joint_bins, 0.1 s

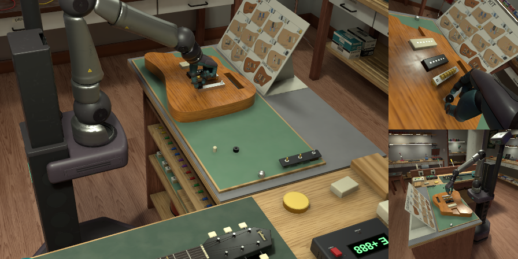R joints -13 -2 -13 121 31 31 -50, 452 61 946, 0 0 -100, 90 44 0, 12, tips 15 28 124, 15 66 125, 6 43 74, -10 40 66, -21 39 60. Torso joints 558. Base. Camera -184 -1321 1831, 33 74 -58, 92 -39 2

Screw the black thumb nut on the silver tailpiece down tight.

133 138 125 118 138 154 92 31 128 128 128 128 128 128 128 128 128 128 128 128 128 128 128 128 128 128 128
